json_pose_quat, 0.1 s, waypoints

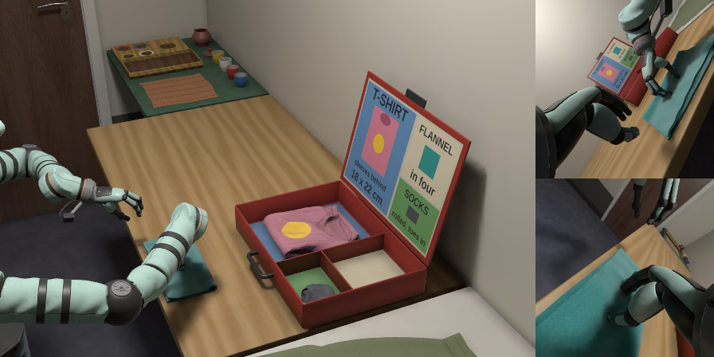R 604 -2 796, 0 0 -100, 0 100 0, 40, tips 13 13 104, 17 66 105, 3 65 105. L 527 127 878, 50 0 -86, -81 34 -47, 22, tips 13 -22 104, 18 -57 106, 3 -57 105. Base. Camera 291 -1420 1882, 32 80 -51, 92 -38 -2
{"right": {"position": [0.604, -0.002, 0.796], "rotation": [0.001, 0.001, -1.000, -0.002], "gripper": 0.040, "thumb": [0.013, 0.013, 0.104], "index": [0.017, 0.066, 0.105], "middle": [0.003, 0.065, 0.105]}, "left": {"position": [0.527, 0.127, 0.878], "rotation": [0.215, -0.553, 0.791, -0.149], "gripper": 0.022, "thumb": [0.013, -0.022, 0.104], "index": [0.018, -0.057, 0.106], "middle": [0.003, -0.057, 0.105]}, "base": [0.000, 0.000, 0.000]}

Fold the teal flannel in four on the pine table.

{"right": {"position": [0.604, -0.002, 0.794], "rotation": [0.000, -0.005, -1.000, -0.002], "gripper": 0.032, "thumb": [0.013, 0.018, 0.104], "index": [0.017, 0.061, 0.105], "middle": [0.003, 0.061, 0.105]}, "left": {"position": [0.527, 0.128, 0.877], "rotation": [0.218, -0.554, 0.789, -0.151], "gripper": 0.023, "thumb": [0.013, -0.021, 0.104], "middle": [0.003, -0.058, 0.105]}}
